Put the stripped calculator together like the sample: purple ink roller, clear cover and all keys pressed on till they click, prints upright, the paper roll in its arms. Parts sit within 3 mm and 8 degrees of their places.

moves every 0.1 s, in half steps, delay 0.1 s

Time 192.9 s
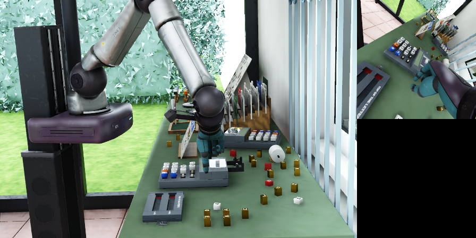C512 R515605570500600500505500600001t515535624i516559625m506544574r490540566l479539560e483485586

hold
R506486498500502500500t500491500i499508500
R520474492502508500500t500484500i499515500
R556472481504520498500t500486500
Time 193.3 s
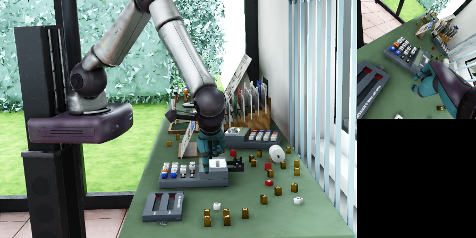C512 R515604570500600500505500600007t515531624i516563625m506544574r490540566l479539560e483485586

R593478468506534498500
R627496455510546498500
R647510449510552496500
R653522445512556496500e541584453
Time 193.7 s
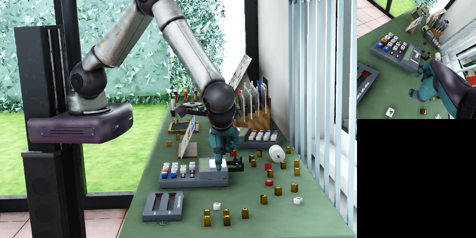C512 R527601566500600503519497598024t515520624i515574625m506544574r490540566l479539560e486488584

R657530445510556494500e539592453
R655536445510558492500
R653540447510556492500
R641546453508552492500
